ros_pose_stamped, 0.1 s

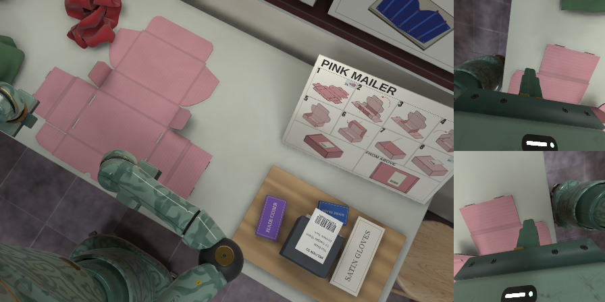R 407 -85 60, 1 -22 -97, -100 -1 -1, 0. L 400 324 62, 0 23 -97, 100 1 0, 0. Base. Camera 382 -338 1135, 20 14 -97, 52 -86 -1
right_pose: {position: {x: 0.4068, y: -0.0850, z: 0.0596}, orientation: {x: 0.705, y: -0.701, z: 0.083, w: 0.077}}
right_gripper: {position: 0.0000}
left_pose: {position: {x: 0.4000, y: 0.3241, z: 0.0623}, orientation: {x: -0.698, y: -0.706, z: -0.082, w: 0.083}}
left_gripper: {position: 0.0000}
base: {forward: 0.0000, left: 0.0000, turn_left: 0.000}

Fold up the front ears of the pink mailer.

right_pose: {position: {x: 0.4069, y: -0.0865, z: 0.0393}, orientation: {x: 0.705, y: -0.701, z: 0.075, w: 0.071}}
left_pose: {position: {x: 0.4008, y: 0.3258, z: 0.0418}, orientation: {x: -0.699, y: -0.706, z: -0.077, w: 0.079}}
base: {forward: 0.0000, left: 0.0001, turn_left: 0.000}
